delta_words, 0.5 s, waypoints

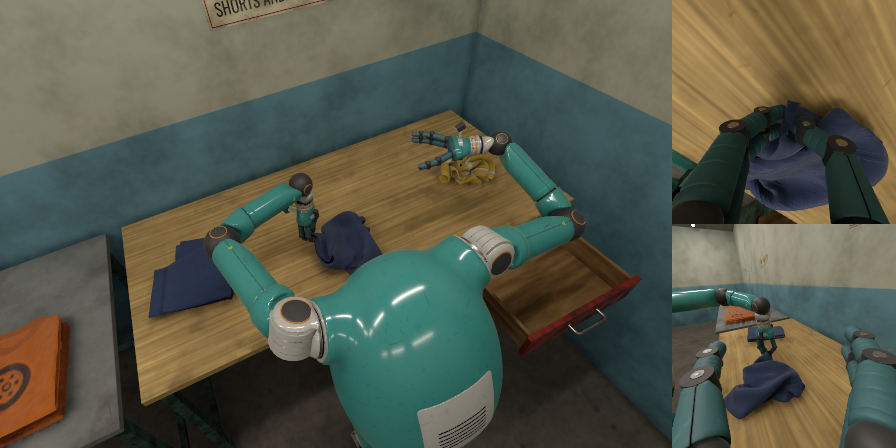R 199 722 948, -100 5 1, 1 0 100, 126, tips 0 -75 146, 12 74 147, -12 74 147. L -167 984 857, 0 100 0, 33 0 95, 0, tips 0 10 146, 12 -5 147, -12 -6 147. Base. Camera 1871, -6 73 68, 100 8 0

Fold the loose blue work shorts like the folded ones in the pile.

R right 0 L right 4 up 80 tipaway 3 cw 1 tipleft 2t500474486i500520489m500519490 B500500500
